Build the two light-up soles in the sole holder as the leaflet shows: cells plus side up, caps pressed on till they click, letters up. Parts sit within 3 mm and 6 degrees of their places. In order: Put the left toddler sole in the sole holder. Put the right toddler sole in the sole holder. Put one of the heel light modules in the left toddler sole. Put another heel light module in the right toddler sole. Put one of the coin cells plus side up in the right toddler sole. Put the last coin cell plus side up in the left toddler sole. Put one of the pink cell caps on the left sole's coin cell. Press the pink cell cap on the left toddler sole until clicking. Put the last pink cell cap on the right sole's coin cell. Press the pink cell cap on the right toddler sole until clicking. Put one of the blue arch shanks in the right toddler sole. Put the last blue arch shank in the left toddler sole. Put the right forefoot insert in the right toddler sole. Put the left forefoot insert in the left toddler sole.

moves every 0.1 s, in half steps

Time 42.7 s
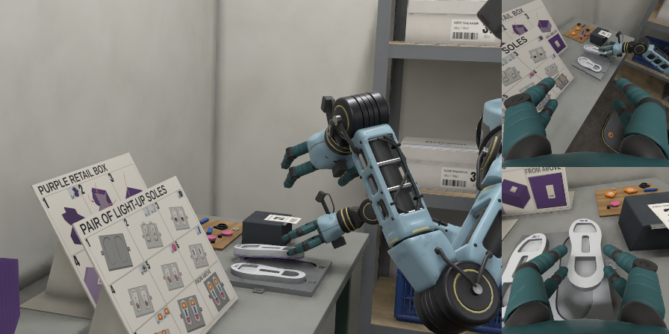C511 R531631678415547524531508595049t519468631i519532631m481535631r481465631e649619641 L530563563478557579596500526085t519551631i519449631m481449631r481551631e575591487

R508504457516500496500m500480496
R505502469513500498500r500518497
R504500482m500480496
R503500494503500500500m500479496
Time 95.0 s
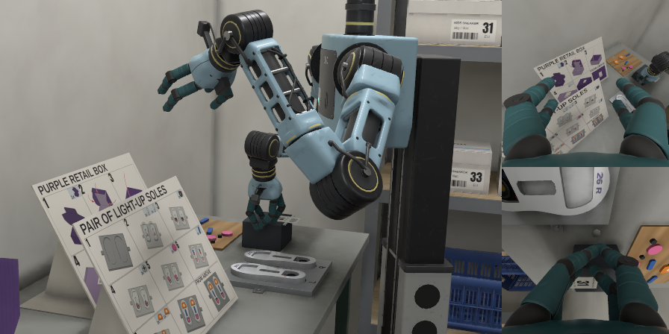C511 R514623698509595529405500530000t519516630i519525639m481513638r481487637e552574745 L471533589453557567582500558085t519551631i519449631m481449631r481551631e540561532

Rt500520487i500487501
Rt499509493i500490500m500498499r500502500
Rt496504495i500478494m500498495r500503495
Rt489493500i500482484m500500484r500501484
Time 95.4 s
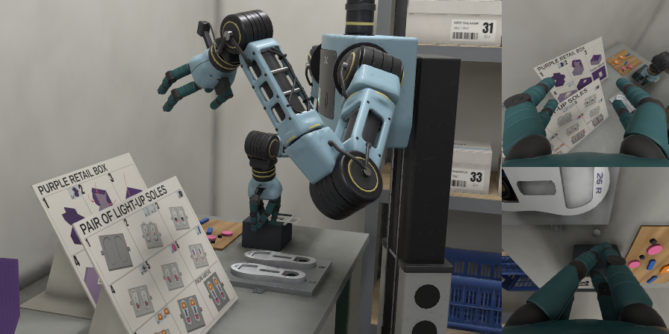C511 R514623698509595529405500530000t518518630i519529641m481509639r481490639e552574745 L471533589453557567582500558085t519551631i519449631m481449631r481551631e540561532

Rt486485501i500486470m500502471r500499471
Rt488484501i500490470m500504473r500495470
Rt493487501i500493477r500495478
Rt496494500i500499487
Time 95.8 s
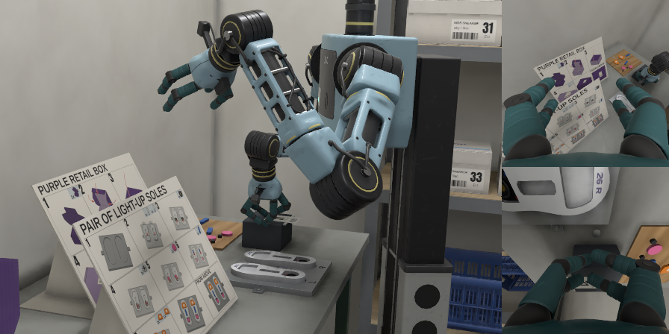C511 R514623698509595529405500530000t504502631i519514614m481511612r481489610e552574745 L471533589453557567582500558085t519551631i519449631m481449631r481551631e540561532

Rt497497501i500501494m500504497r500498495
Ri500500496m500502497
R501508502i500500497m500500496
R502524504t499501500i500499498
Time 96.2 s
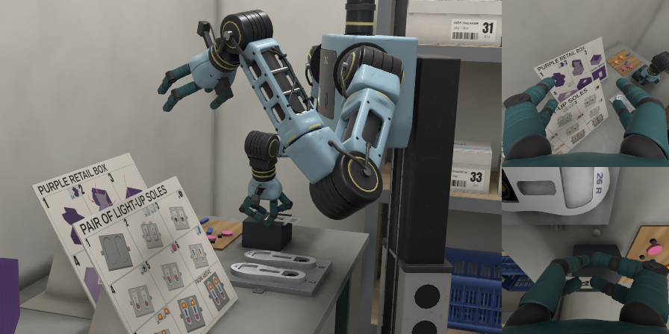C511 R514623698509595529405500530000t502499632i519514607m481513607r481487606e552574745 L471533589453557567582500558085t519551631i519449631m481449631r481551631e540561532

R503542507498500501500
R504558509496500502500
R504562509i500499499
R504560509496502502500t500501500
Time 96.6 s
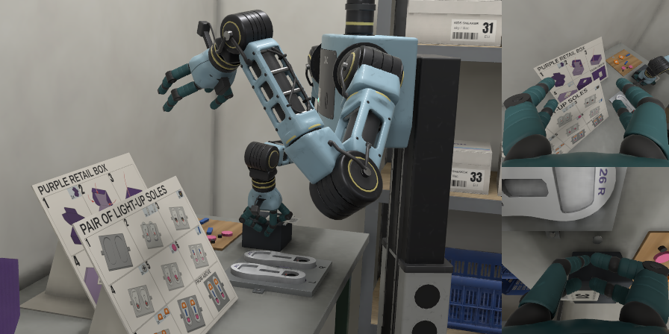C511 R514632699509595528405500530000t501500632i519514606m481512605r481487605e554574745 L471533589453557567582500558085t519551631i519449631m481449631r481551631e540561532

R503552505496502502500
R503542505496500502500
R504536503
R503530501
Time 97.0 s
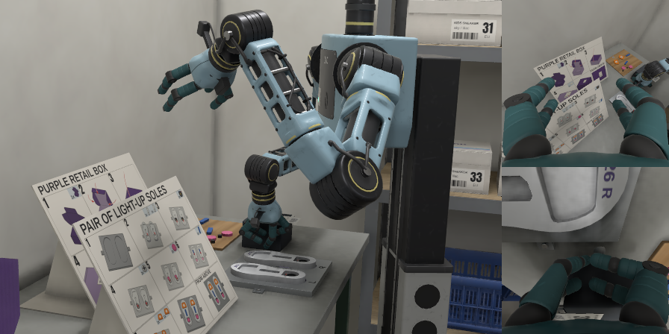C511 R515640700509596527405500531000t501501632i519513605m481512605r481487605e555574745 L471533589453557567582500558085t519551631i519449631m481449631r481551631e540561532

R502524499
hold
hold
hold
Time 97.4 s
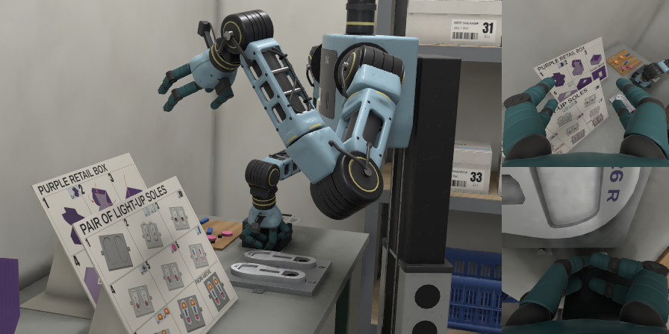C511 R515642700509596527405500531000t501501632i519513605m481512605r481487605e555574744 L472533589453557567582500558085t519551631i519449631m481449631r481551631e540561532

Rt500499501
Rt500498501
hold
R495506503
R490508503498500501500
R484508503t500498501
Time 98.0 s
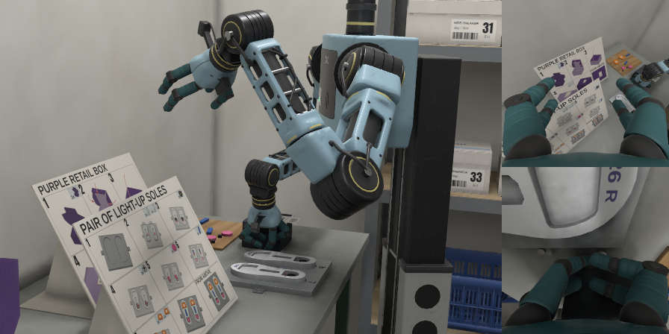C511 R514642700509596527405500531000t501500632i519513605m481512605r481487605e555574744 L472532589453557567582500558085t519551631i519449631m481449631r481551631e540561532

R482508504
R480510505
R479510508t501502500
R479510508t501503499
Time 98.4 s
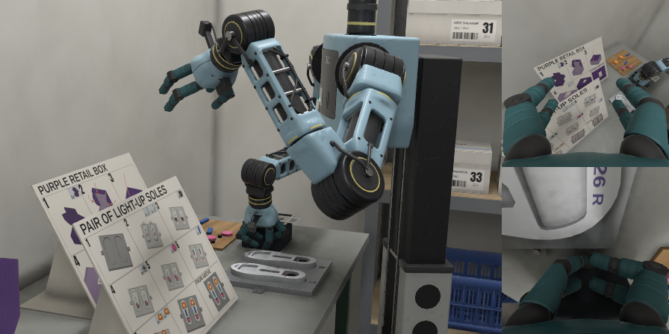C511 R512642700509596526405500531000t501497634i519513605m481512605r481487605e554575744 L472532589453557567582500558085t519551631i519449631m481449631r481551631e540561532

R477510509
R479510508t501504499
R482508509t501504499
R486504509
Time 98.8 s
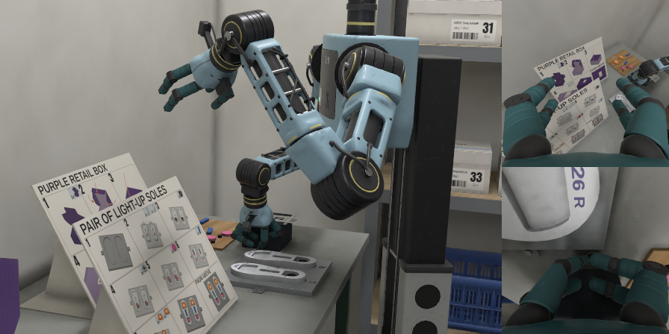C511 R509642701509596526405500531000t501499633i519513605m481512605r481487605e553575743 L472533589453557567582500558085t519551631i519449631m481449631r481551631e540561532

R490498507t501504499
R495480504
R501462502
R504450500t500499500
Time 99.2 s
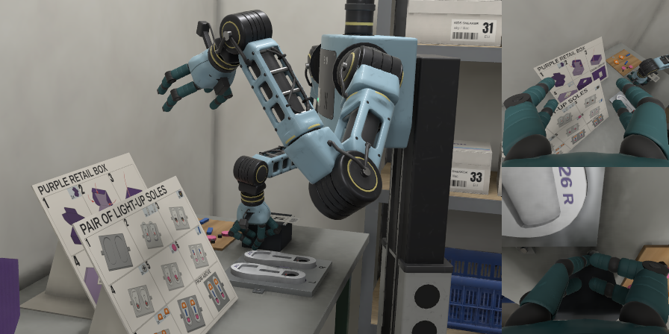C511 R507639701509596526405500531000t502503632i519513605m481512605r481487605e552574744 L471533589453557567582500558085t519551631i519449631m481449631r481551631e540561532

R504452500t499498500
R503466501
hold
hold
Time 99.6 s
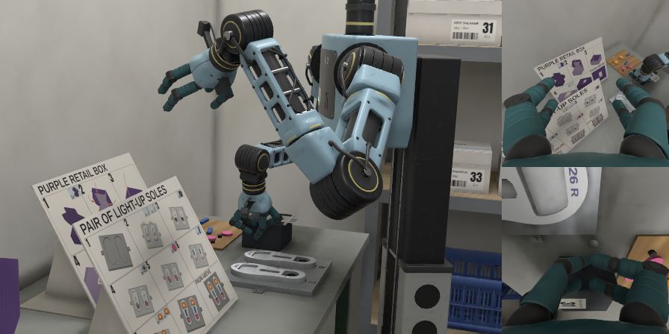C511 R508633701508596526405500531000t501501632i519513605m481512605r481487605e552573745 L471533589453557567582500558085t519551631i519449631m481449631r481551631e540561532

hold
hold
hold
hold
R506516499
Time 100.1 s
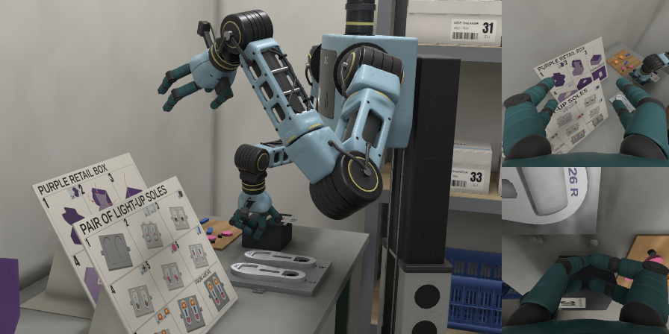C511 R508633701508596526405500531000t501501632i519513605m481512605r481487605e552573745 L471533589453557567582500558085t519551631i519449631m481449631r481551631e540561532

R508530498
R511540499
R511538499
R509532500
